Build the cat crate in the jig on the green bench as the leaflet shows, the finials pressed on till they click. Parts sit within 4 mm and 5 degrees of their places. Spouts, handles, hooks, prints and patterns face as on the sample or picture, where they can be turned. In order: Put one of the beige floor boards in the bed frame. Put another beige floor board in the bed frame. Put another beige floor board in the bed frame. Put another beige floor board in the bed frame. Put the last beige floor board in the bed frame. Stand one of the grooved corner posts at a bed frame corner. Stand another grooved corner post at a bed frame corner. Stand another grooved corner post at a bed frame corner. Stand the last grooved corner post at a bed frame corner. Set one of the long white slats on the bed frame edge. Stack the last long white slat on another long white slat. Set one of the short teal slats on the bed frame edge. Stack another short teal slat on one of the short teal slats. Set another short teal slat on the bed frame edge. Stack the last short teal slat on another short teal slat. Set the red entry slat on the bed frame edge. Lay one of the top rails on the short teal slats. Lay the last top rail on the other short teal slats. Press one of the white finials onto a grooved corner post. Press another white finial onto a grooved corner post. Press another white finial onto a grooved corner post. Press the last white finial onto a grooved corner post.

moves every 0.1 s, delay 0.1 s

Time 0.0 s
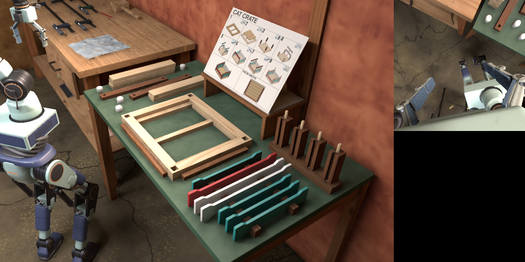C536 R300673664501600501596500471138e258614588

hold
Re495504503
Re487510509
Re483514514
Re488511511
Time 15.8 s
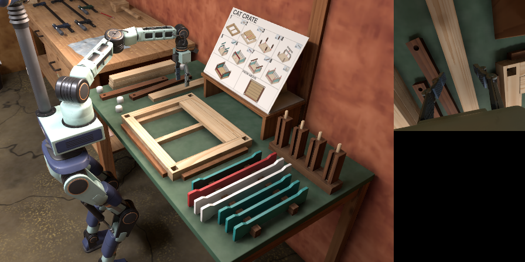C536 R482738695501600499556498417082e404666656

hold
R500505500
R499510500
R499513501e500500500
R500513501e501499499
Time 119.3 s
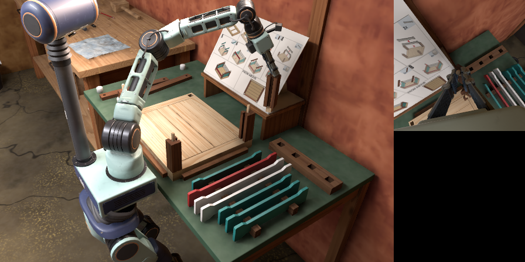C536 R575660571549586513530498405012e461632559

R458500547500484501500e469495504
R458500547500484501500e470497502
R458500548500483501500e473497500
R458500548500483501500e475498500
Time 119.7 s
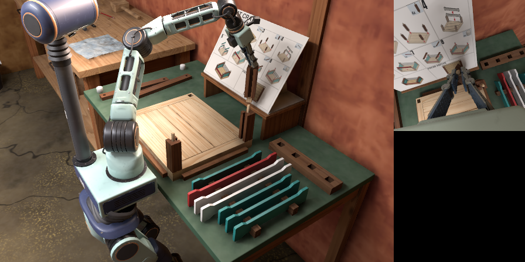C536 R557660591544586524552498415012e446630562

R458500547501484501500e477498500
R458500547501484500500e480499499
R457500548500483500500e483500499
R457500548500483501500e487500499
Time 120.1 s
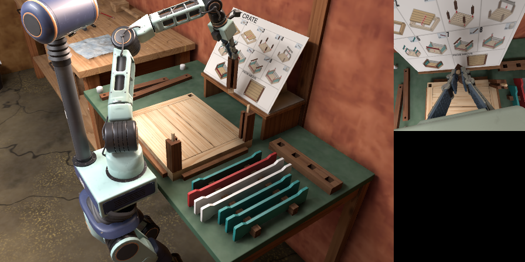C536 R538660612536587535571498430012e436630562

R458500547500484501500e490500500
R458501546501484501500e491502501
R457507547501483500500e492505503
R456516548500483500500e491509505
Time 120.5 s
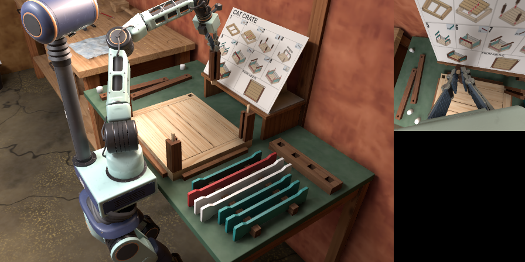C536 R519660632526587542586498449012e431630562

R458530546500484500500e489513508
R460541543501485501500e487516510
R468545534501488501500
R477544525500491500500
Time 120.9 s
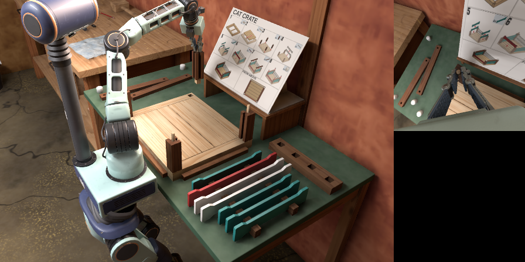C536 R500673652515587547596498472012e426636565

R487537514500495500500
R495528505
R499517500
R500509499
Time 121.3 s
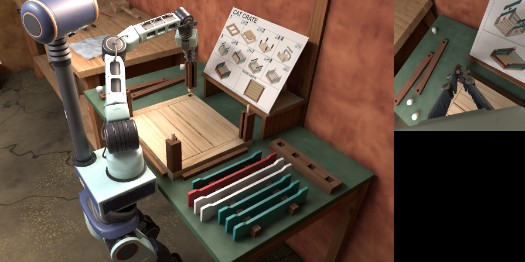C536 R494689659511587548598498481012e422642568

hold
R500501500
hold
hold
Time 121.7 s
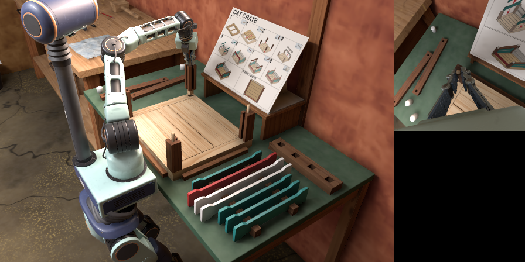C536 R493691659511587548598498481012e422642569

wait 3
R500502498501499500500
R499504496
R499506496
R499507498500500499500
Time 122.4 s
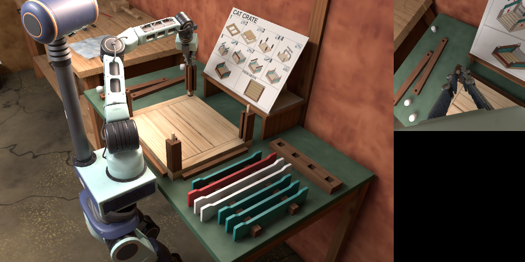C536 R494692659510587549598499481012e421642568

R499508500
R499508500
R500510499
R500514500
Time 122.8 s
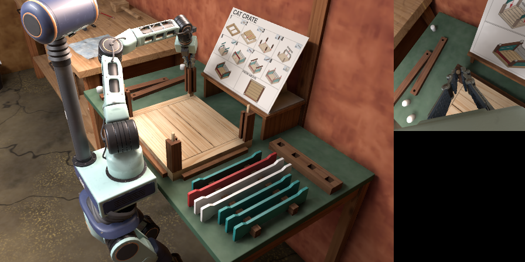C536 R493694658511586549598498481012e419642568

R500519501
R500523501
R500526501
R500526501
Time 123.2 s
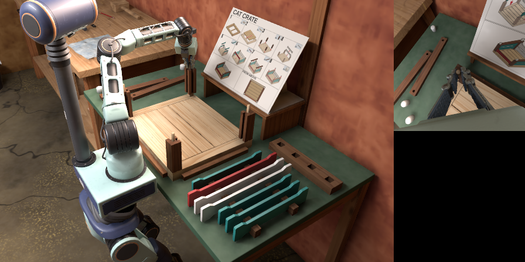C536 R493696658511585551598498481012e418643568

R500526502
R500526502
R500525501
R500525501
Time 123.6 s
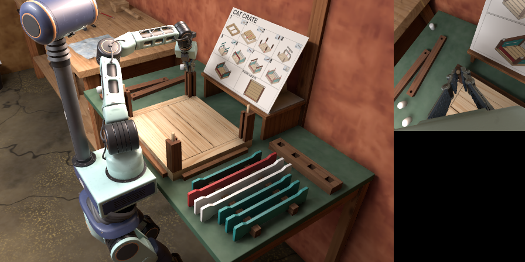C536 R493701658511585551598498481012e418644569

R500526501
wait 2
R500527501
R500528501
R500529501
hold
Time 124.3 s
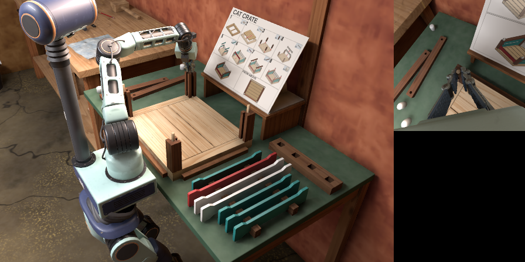C536 R493701658511584552598498481012e418644569

hold
R499515500498500500500e497506503
R499503500499500500500
R500500500499500500500
R500500500500500500500
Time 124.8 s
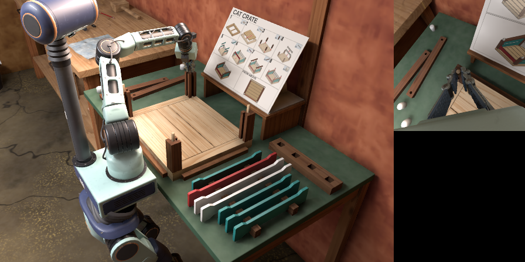C536 R493701658511584552598498481012e417644568

hold
hold
R500500500500500500517
hold
hold
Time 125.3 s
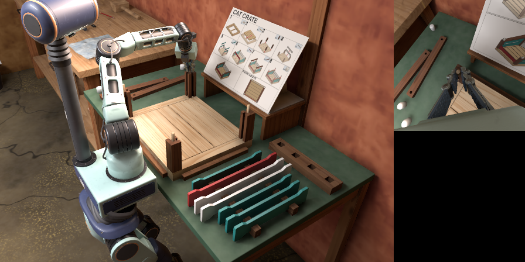C536 R493701658511585552598498481013e417644568

hold
hold
hold
R500498500
R500491500
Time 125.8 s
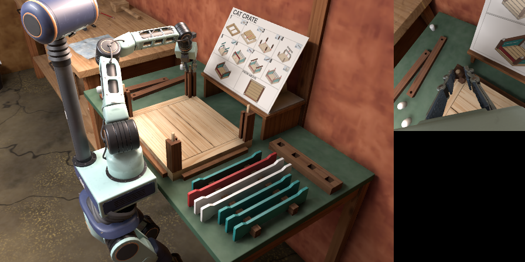C536 R493700658511585552598498481029e417644568

R501479499
R501468497
R503468487499502500500
R508475473498504500500
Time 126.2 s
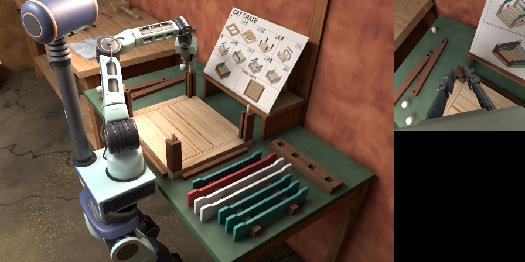C536 R493692657511585552598498481029e418641567

R512486459496505501500e494488490
R517495448495507502500e493489490
R518500443494508502500e493489490
R517501441494508502500e495489490
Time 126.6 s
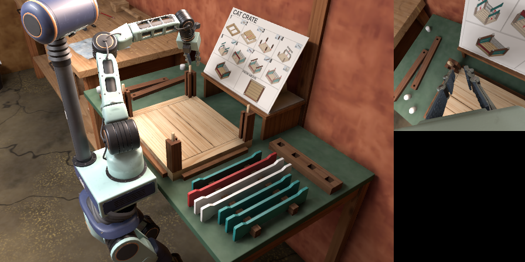C536 R499685641514587547596498473029e415635562

R517501439494509502500e497491491
R518501440494509502500e500492493
R518501440493508503500e503492495
R519501440493508503500e506492496
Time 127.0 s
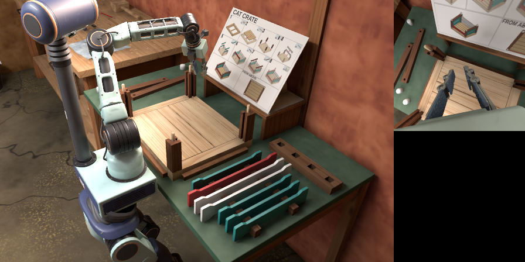C536 R507685615517591539592499461029e414630558

R519501439494509503500e508492496
R518501439494509503500e511493496
R518500439494508503500e514493497
R518500441494508503500e517493498
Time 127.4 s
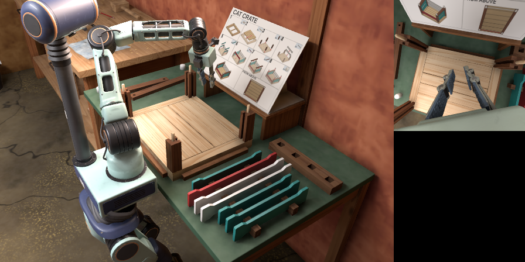C536 R515685589517594529587499450029e417626555

R519501440494509503500e520493498
R518501441494508504500e523493498
R518500440494508504500e526493498
R519500440495509503500e528493496
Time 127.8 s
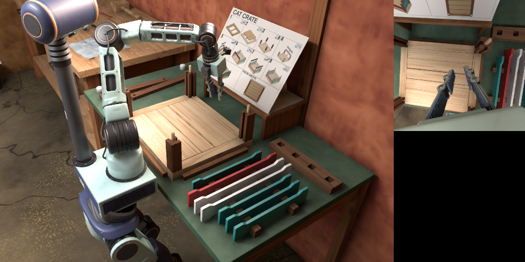C536 R523685563515597520580500440029e425623554

R518506440495509504500e531494496
R517515441495508504500e534496496
R518527441495508504500e538499497
R518539441495509504500e543503497
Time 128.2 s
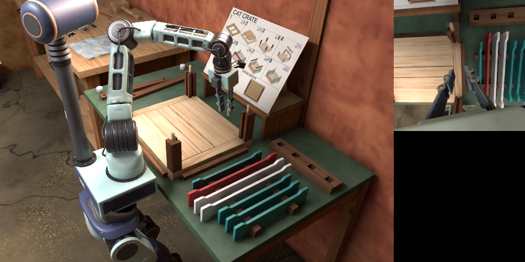C536 R531688537511599511572500430029e439620552

R518547440496509504500e549506497
R518550440496508504500e554511495
R517549444496508503500e554515493
R515547450496507503500e551518492
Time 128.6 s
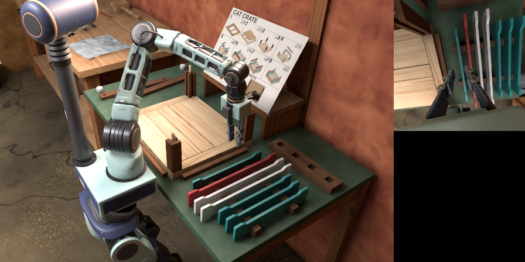C536 R539707511505600505562501422029e461622549

R512541462497506502500e542517493
R508533477498504501500e528515496
R503523489e515511500
R501513496
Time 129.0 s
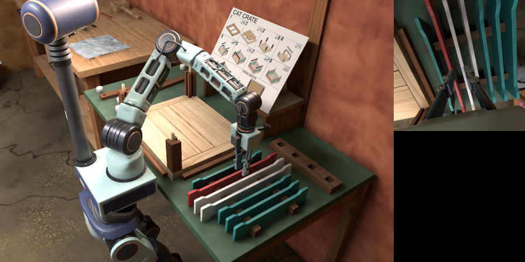C536 R544725494501600501555501417029e480629546

R501505500
R501502501
hold
R500500500
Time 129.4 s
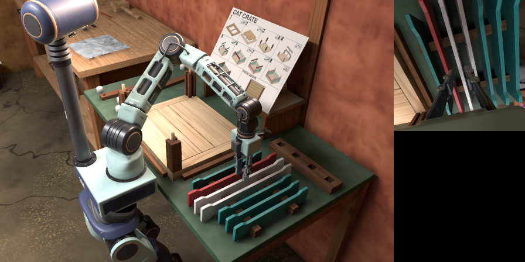C536 R545729493501600500555500417029e482630546

hold
hold
R501507499499500500500
R502515499498500500500
R501520499
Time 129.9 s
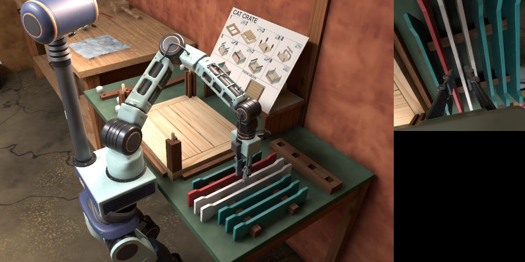C536 R545731493501600499555499417029e482631547

R500519500
R500514500
R499509500
R500504500
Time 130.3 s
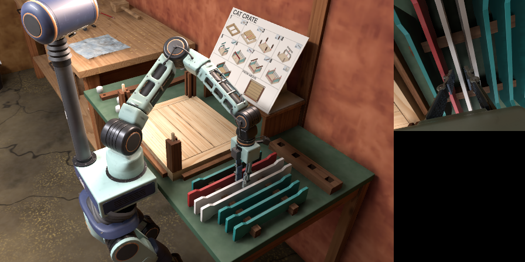C536 R545738493501600499555498417029e485634547

hold
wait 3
R500500500500500500471
hold
hold
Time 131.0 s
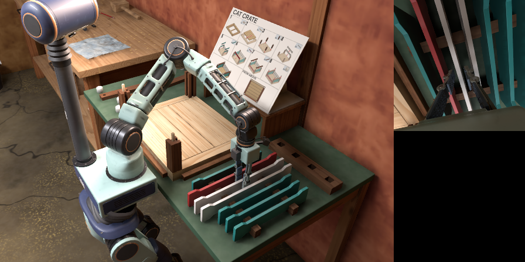C536 R545738493501600498555498417029e485634547

hold
hold
hold
R500495500
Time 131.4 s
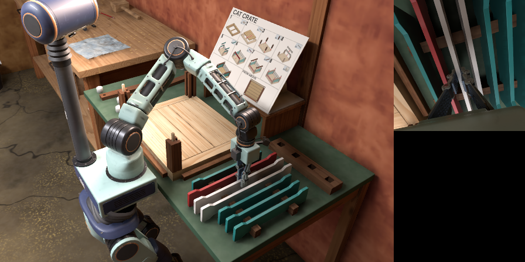C536 R545738493501600499555498417010e485634547

R500488500
R500475500
R500461500
R500451504500501501500e483486500
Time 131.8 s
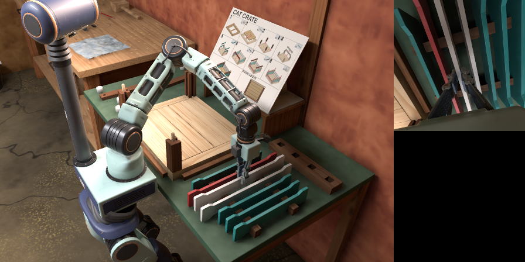C536 R545733493502600498555498417010e483632547

R499447511500504501500e480488503
R497446525501509501500e475491508
R494447541501515501500
R492446554502520501500
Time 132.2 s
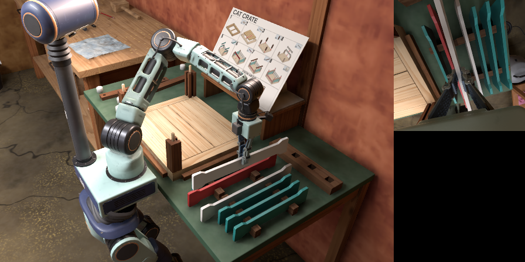C536 R545710498501600499549498413010e473626548

R490446562502523501500e469503518
R490446564503524501500e475506517
R490447565503524501500
R490455564503524501500e479496502
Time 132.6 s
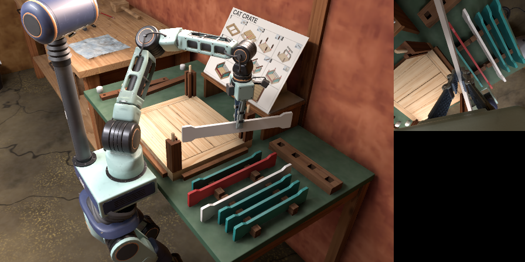C536 R540687523502600501518500402010e460627556

R490465565503524501500e478489495
R490478565503524500500e480493498
R490490565503524500500e482499503
R489498565503524499500
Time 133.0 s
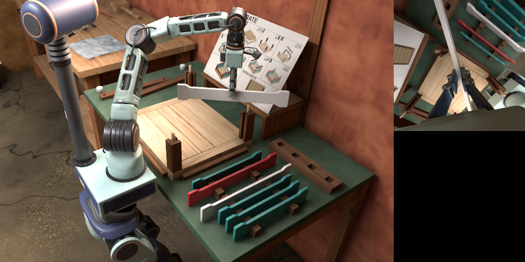C536 R535671550502600503482503402010e451625556

R489501565503524499500e488510511
R490501564503523499500e491509508
R490500563503523499500
R490500563503524499500
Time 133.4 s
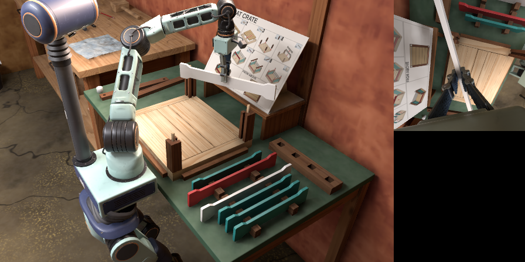C536 R530670578506600505449507414010e446629560

R490501563502523499500
R492505555502520499500
R493513543502516499500
R495523528502511499500
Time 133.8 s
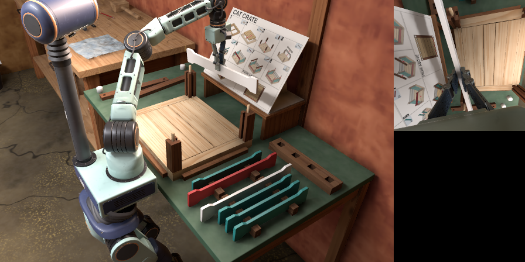C536 R526671604510599504423510436010e447636566

R498533514
R500536505501502500500
R500533501
R500524500
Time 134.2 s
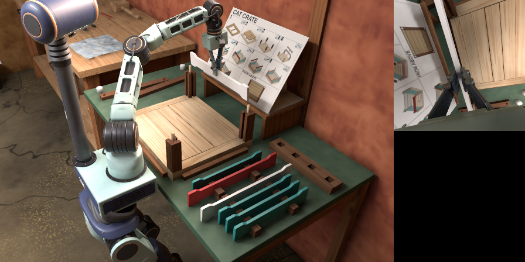C536 R524684612511599505417512445010e444642570

R500514499
R500506499
hold
hold
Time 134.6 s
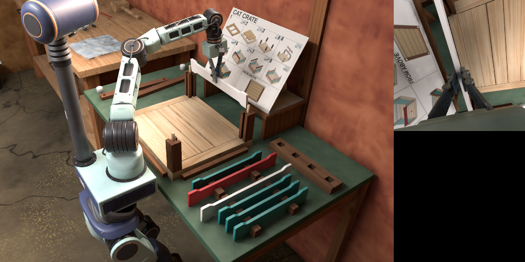C536 R524691611511599505417512445010e441645571

hold
hold
R500500500
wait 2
R498503499500500499500
R497506499501500499500
R498506499
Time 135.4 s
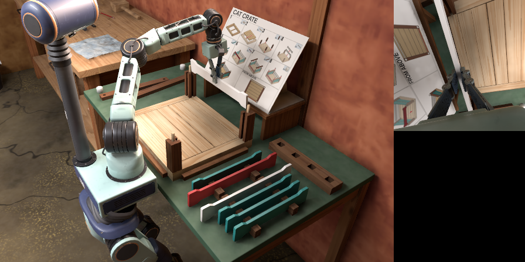C536 R524691611511599505417513445010e441645572

R500505500e497505502
R500503500e498505502
R499502499
R499501499499500500500
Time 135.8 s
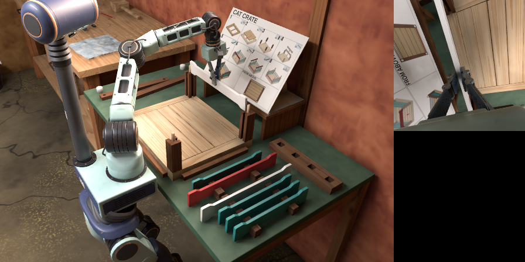C536 R524694611512599506417513445010e439647572

R499501500498500502500
R501503501497500504500
R503505501497500506500
R503509501497500506500
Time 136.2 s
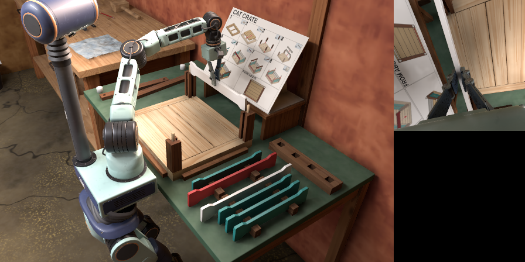C536 R524694611509600503417510445010e441647573

R503513502497500505500e516501498
R501522502e506500499
R500530500
R499537499
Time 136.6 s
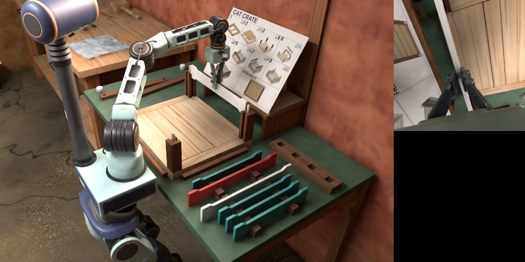C536 R525701612502600499417501445010e448648572

R500540500
R500540500500500500500
R500536500
R499528500
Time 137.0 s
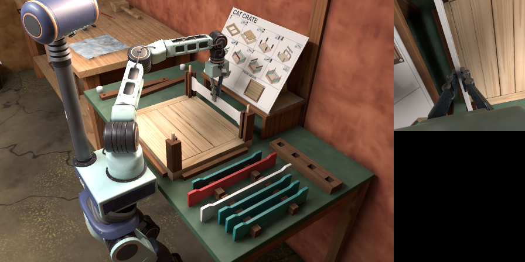C536 R525718612502600499417501445010e445654575

R499521500
R499512500
R500507499
hold
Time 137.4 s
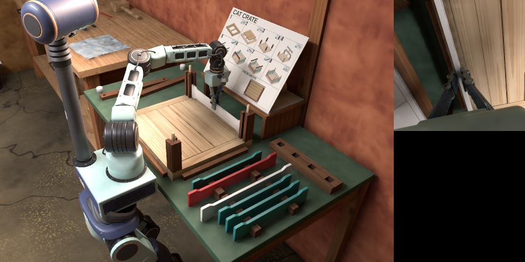C536 R525728612502600500417502444010e444658577

hold
hold
R499501500500500501518
hold
hold
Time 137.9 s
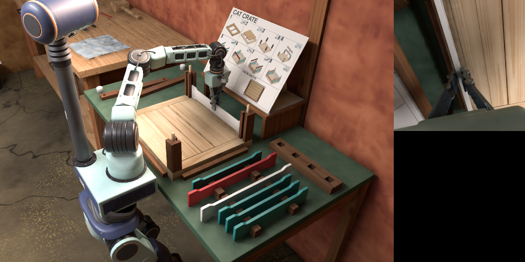C536 R525728612502600499417502444011e444659577

hold
hold
hold
R501496500
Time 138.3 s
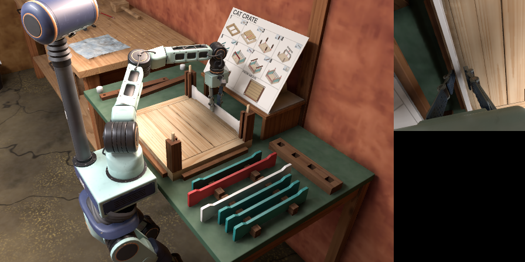C536 R525728612502600499417501444028e444659577

R501490500
R501479496500499500500
R501468491500497500500
R504465479500493500500
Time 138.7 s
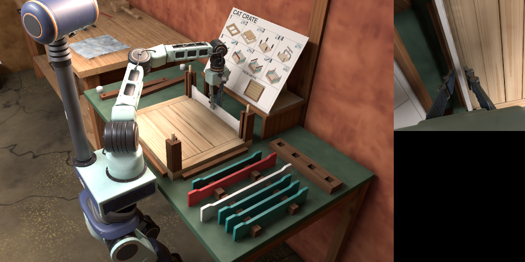C536 R525724611502600499417501444028e445656576

R507470463500487500500
R510481452500483500500e497481492
R511490445499480500500
R511498441499479500500
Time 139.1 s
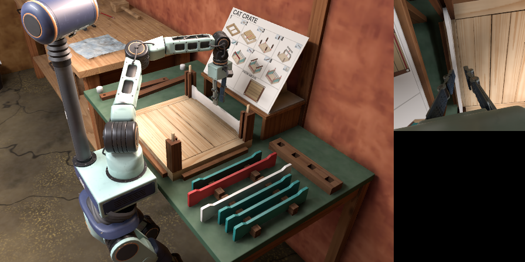C536 R528711597502600500428502430028e444647572

R512500440499479500500
R512500441499479500500
R512500441499479500500
R512500440499479500500
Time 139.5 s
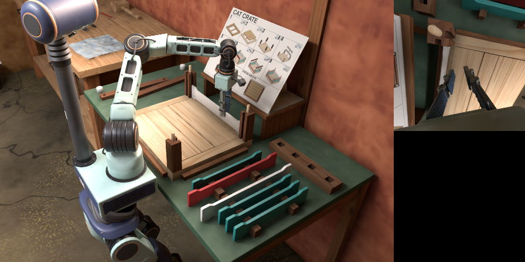C536 R533710571502600500453501412028e446638567

R512500440499479500500
R512500442499479500500e519485484
R512500442499479500500
R512499441498479500500
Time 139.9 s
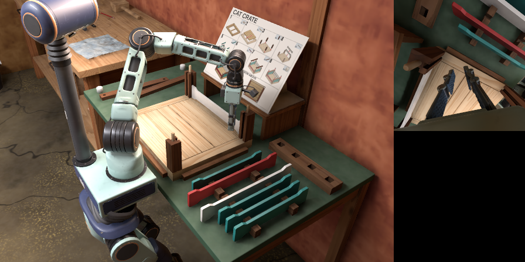C536 R539711545501600501483501401028e453630560

R512499441499479500500
R512500441499479499500
R512500440499479499500
R511502442499479500500
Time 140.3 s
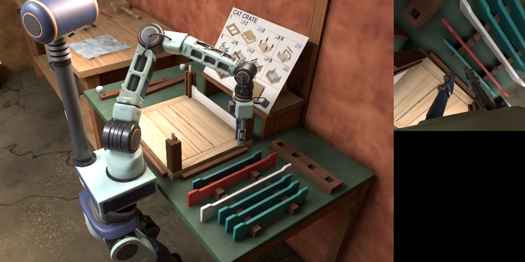C536 R544711519501600500515500401028e464622549

R512508442499479500500
R511519447499481499500
R509532454499483499500
R506540466499487499500e532518494
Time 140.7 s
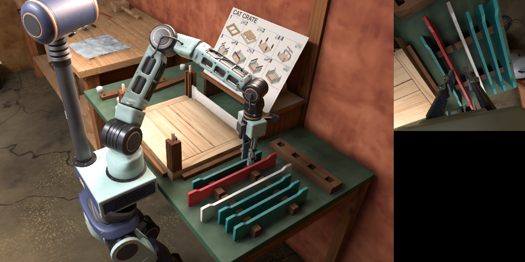C536 R549715494500600499544499410028e477619536

R503542481499493500500e531536517
R501538492e527544528
R501531497e519538524
R500521499500500499500e510525515
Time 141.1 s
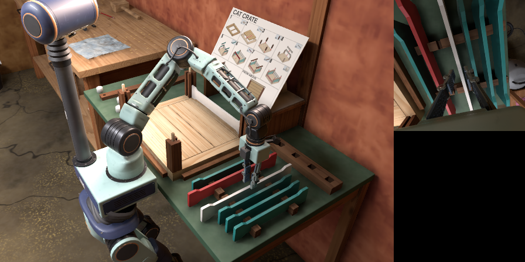C536 R551732484500600499555499417028e491632539

R499512501e505514509
R500506501e502507505
hold
hold
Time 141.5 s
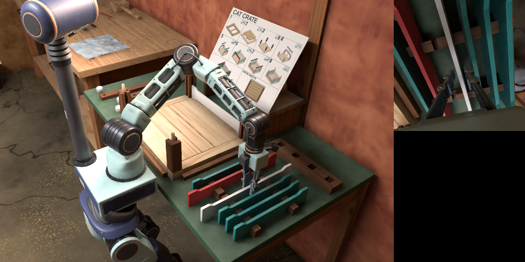C536 R551738484501600499556499417028e494639544

hold
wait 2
R500500500500500500472
hold
hold
